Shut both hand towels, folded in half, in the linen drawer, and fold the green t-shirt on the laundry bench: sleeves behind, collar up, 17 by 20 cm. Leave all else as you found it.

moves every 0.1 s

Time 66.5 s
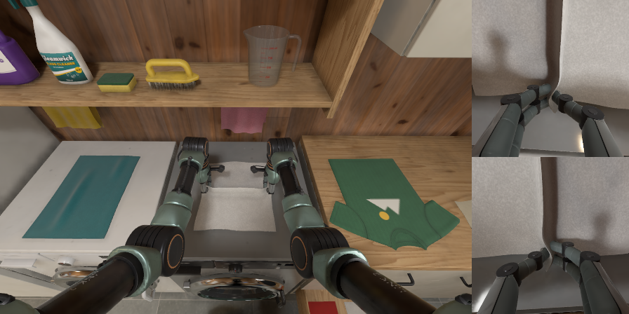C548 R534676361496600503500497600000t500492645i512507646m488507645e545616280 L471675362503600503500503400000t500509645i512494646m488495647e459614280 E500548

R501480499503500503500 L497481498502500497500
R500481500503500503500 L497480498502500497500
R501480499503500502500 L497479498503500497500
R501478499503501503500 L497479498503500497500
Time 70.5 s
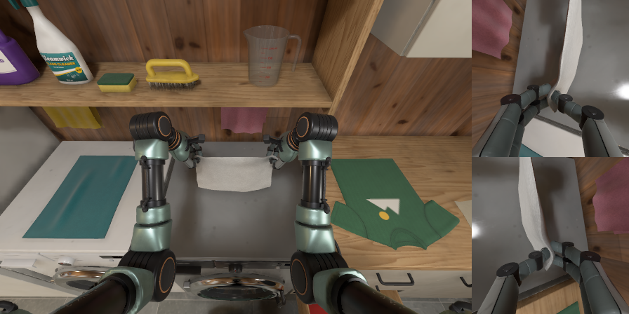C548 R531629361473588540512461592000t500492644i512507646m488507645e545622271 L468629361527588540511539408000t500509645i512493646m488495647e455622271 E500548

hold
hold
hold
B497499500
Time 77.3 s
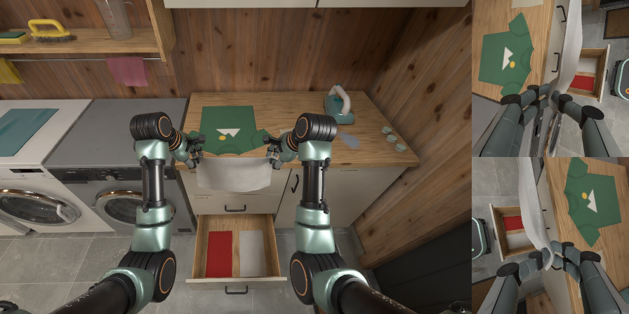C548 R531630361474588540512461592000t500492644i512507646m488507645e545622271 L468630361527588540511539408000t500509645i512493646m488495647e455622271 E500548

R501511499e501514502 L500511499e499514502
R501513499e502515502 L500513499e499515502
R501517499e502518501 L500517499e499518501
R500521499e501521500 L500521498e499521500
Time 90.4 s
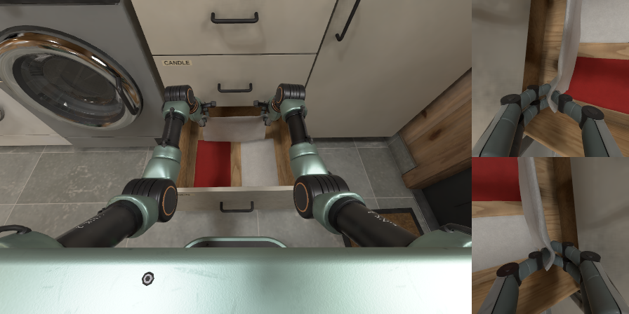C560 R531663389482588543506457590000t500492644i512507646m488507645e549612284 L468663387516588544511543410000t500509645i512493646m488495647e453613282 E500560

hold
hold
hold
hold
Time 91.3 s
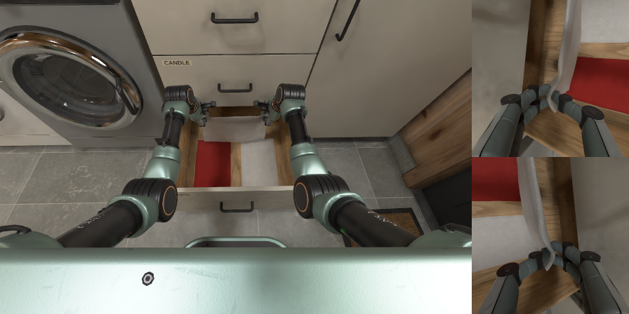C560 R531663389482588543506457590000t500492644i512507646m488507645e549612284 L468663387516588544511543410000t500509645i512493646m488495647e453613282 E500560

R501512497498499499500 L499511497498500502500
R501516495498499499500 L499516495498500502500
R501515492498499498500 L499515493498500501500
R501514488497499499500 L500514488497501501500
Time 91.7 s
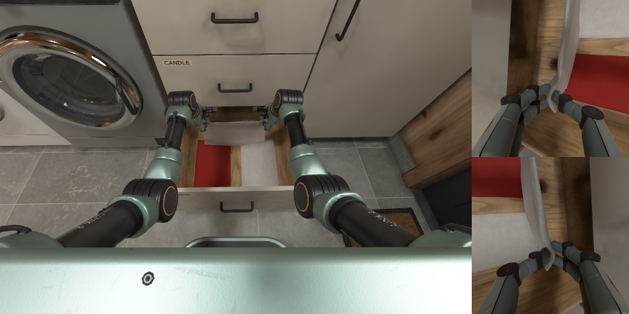C560 R531670386483590540504460592000t500492644i512507646m488507645e549612284 L468670385514590541510540409000t500509645i512493646m488495647e454613281 E500560

R501513485497499499500 L500513485497501500500
R502513481497500500500 L500512480497501500500
R501512478497500500500 L499511478496501500500
R501512477496499500500 L500511478496501500500
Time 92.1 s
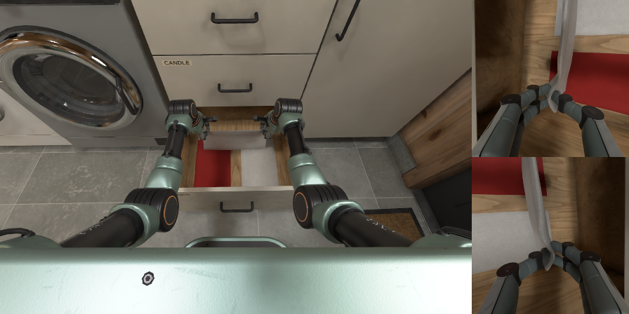C560 R531675379482592536504464593000t500492644i512507646m488507645e549615279 L468675377515592536508535407000t500509645i512493646m488495647e454616277 E500560

R501512478496499499500 L500512479496500500500
R502514480496499499500 L500514479496500500500
R501514482496499500500 L500513482496501500500
R501514483496499500500 L500514483496501500500
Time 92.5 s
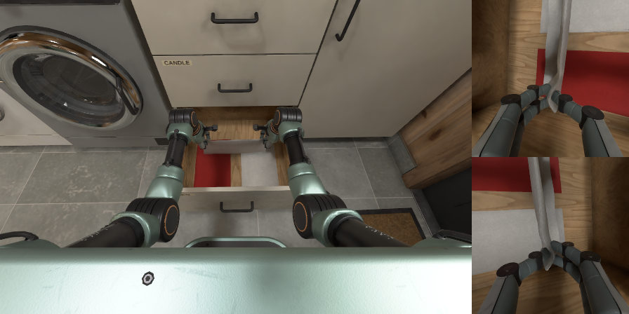C560 R532681371482594530502470595000t500492644i512507646m488507645e549618275 L468681369515594531508530405000t500509645i512493646m488495647e454619272 E500560

R501513484496499500500 L500513485496501500500
R501511487496499500500 L499512486497500500500
R502510488 L499510488497500500500
R501506492498500500500 L499506493
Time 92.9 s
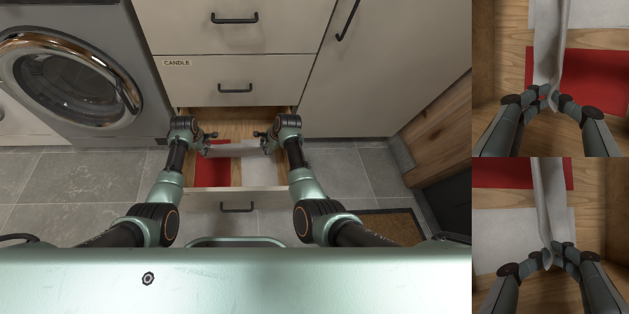C560 R532686366482595526502474597000t500492644i512507646m488507645e549619272 L468686364515595527507526404000t500509645i512493646m488495647e454620270 E500560

R501502497
hold
L500499499
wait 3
R501504495499499499500 L499504495499501499500
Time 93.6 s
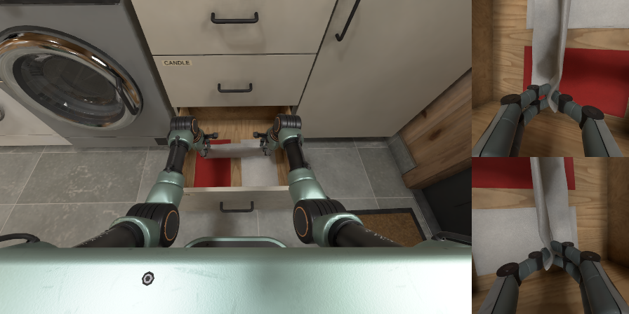C560 R532687366482595525502475597000t500492644i512507646m488507645e549619272 L468687364515595526507525404000t500509645i512493646m488495647e454620270 E500560

R502509491498499499500 L500509491498501499500
R501513487 L500513487497501500500
R502514486497500500500 L500513486497501500500
R501516484496500500500 L500515485497501500500
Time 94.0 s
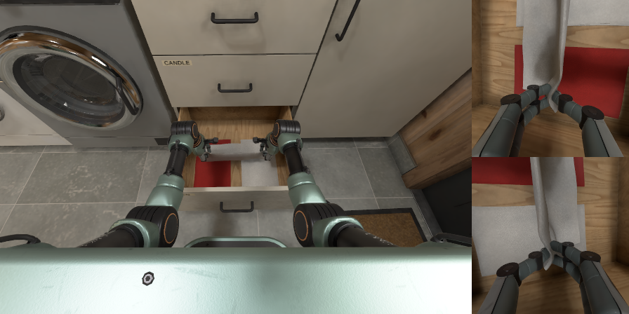C560 R532691361482596522501477597000t500492644i512507646m488507645e549621270 L469691359516596523506522403000t500509645i512493646m488495647e454621268 E500560

R502517483496499499500 L499517484497501499500
R502518482497499499500 L500518483497500499500
R501518482497499499500 L499519482497500500500
R501518483497500500500 L500518482497501500500
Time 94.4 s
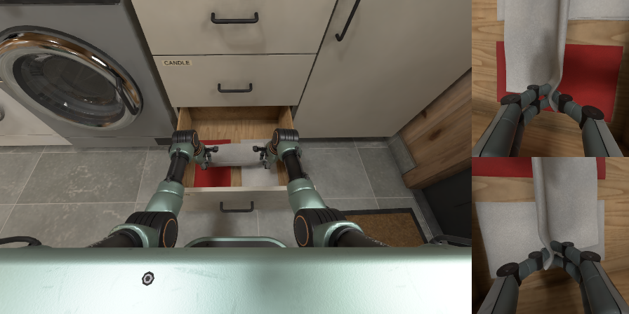C560 R532699354483597517500482598000t500492644i512507646m488507645e549622267 L469699353517597518506518402000t500509645i512493646m488495647e454623265 E500560

R501518484498500500500 L500518483498501500500
R502517484498499500500 L499516484498500500500
R502516484 L499516484
R502514486499500500500 L499514487499500500500
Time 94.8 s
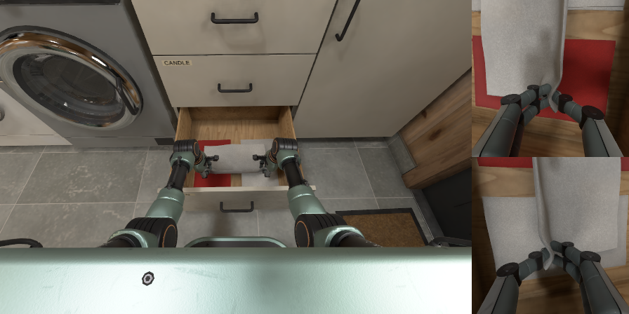C560 R532706348483597515499485599000t500492644i512507646m488507645e550623265 L469706346517597516505515401000t500509645i512494646m488495647e454624262 E500560

R502512488499500499500 L500512489499501500500
R501507493 L499507493
L499503496
R501500499
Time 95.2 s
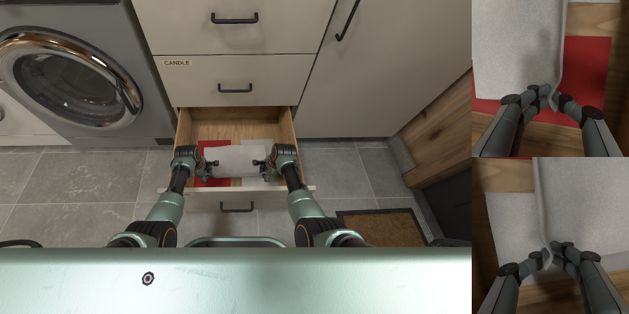C560 R533710345483598514500486599000t500492644i512507646m488507645e550624263 L469710343517597515504514401000t500509645i512494646m488495647e453624261 E500560

hold
Lt500468479i500524486m500525485
Rt500518489i500486492m500489494 Lt500479487i500513492m500514491
Rt500495499i500508499m500509500 Lt500504498i500492499m500491499
Rt500477502i500523501m500523502 Lt500522500i500477500m500476500
Rt500474502i500525501m500525502 Lt500526501i500475501m500473500
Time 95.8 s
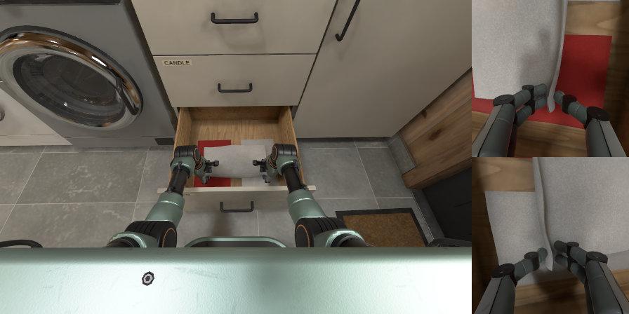C560 R533710345484598514499486599020t500481645i512518646m488519646e550624263 L469710343517597514504514401020t500519645i512482646m488483646e453624261 E500560

Rt500477501i500521501 Lt500523501i500478501m500477500
Rt500490500i500509500m500509500 Lt500509500i500490500m500490500
Rt500498500m500502500 Li500498500
Rt500501500 Lt500499500m500501500
Lm500501500
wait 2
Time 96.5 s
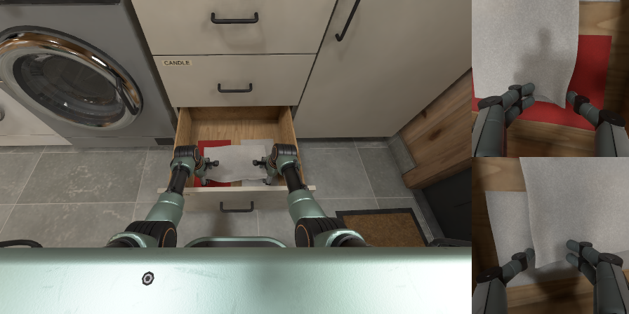C560 R533710345483598514499486599048t500467645i512532647m488532647e550624263 L469710343517597514504514401048t500533645i512468646m488468646e453624261 E500560

R501492499 L499492499
R503484499 L497484499
R504478499501500500500 L496478499501499501500
R505476499501500499500 L495476499
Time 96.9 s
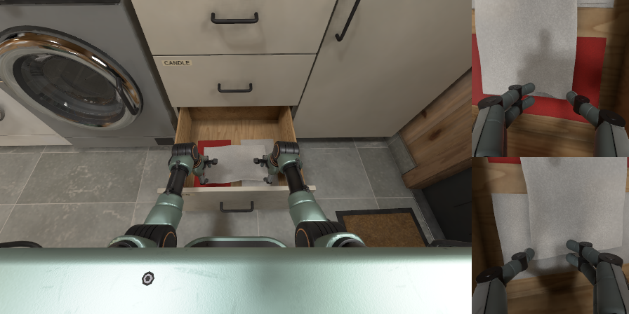C560 R534704345483598514499485599048t500467645i512532647m488532647e550625260 L468704343517597515505514401048t500533645i512468646m488468646e454625258 E500560

R505474499 L495474498501499501500
R505474499501501499500 L494474499501500502500
R505475499 L495475499501500502500
R504475499501500499500 L495474500
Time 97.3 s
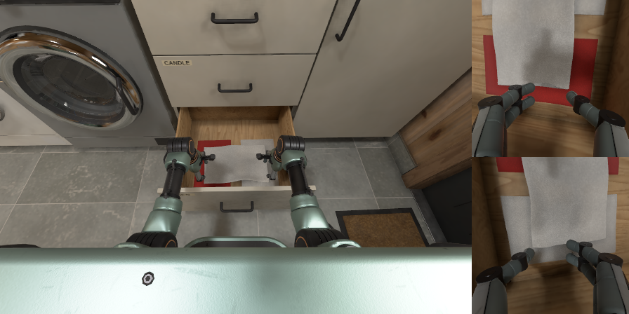C560 R536695345485598516500484599048t500467645i512532647m488532647e549626257 L466695343515598516505516401048t500533645i512468646m488468646e454626254 E500560

R504477499 L496477499501499501500
R503481500 L496481499
R502488500 L498489499
hold
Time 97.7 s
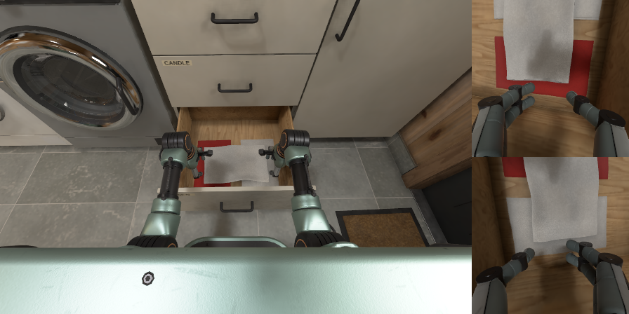C560 R537687344485598516500484599048t500467645i512532647m488532647e549626256 L464687342513597518506517402048t500533645i512468646m488468646e455627253 E500560

L500499500
R500500500501500500500
hold
hold
